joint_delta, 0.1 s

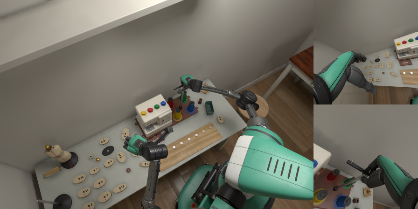R joints 62 55 -45 100 33 -90 56, 586 -350 326, 10 -12 -99, 87 -48 14, 0, tips 15 35 124, 16 53 126, 6 43 77, -10 42 56, -22 42 51. L joints 110 43 -50 94 75 -115 42, 463 206 617, 0 0 -100, -100 0 0, 96, tips 15 12 123, 21 -106 124, 4 -106 125, -13 -107 122, -28 -104 102. Torso joints 297. Base. Camera 218 357 1507, 32 -36 -88, -79 -61 -4

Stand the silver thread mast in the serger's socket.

R494501499500497505504500t501511496i502489495m500500501r500499500l501500501 B500500500
